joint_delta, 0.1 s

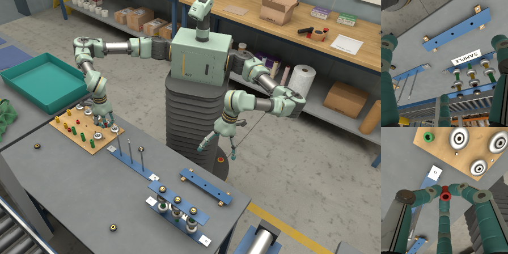R joints 104 66 -105 111 -118 103 35, 436 -368 144, 0 0 -100, -92 39 0, 12, tips 0 -13 146, 13 7 147, -12 7 147. L joints 92 44 -74 106 -125 116 92, 505 183 232, 13 -17 -98, 39 91 -11, 142, tips 0 82 147, 71 -41 147, -71 -41 147. Torso joints 352. Base. Camera 1323 220 1136, -70 -13 -70, -24 97 5

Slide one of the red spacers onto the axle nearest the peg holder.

R526417526458525541520488t500508496i489493494m511495494 B500500500
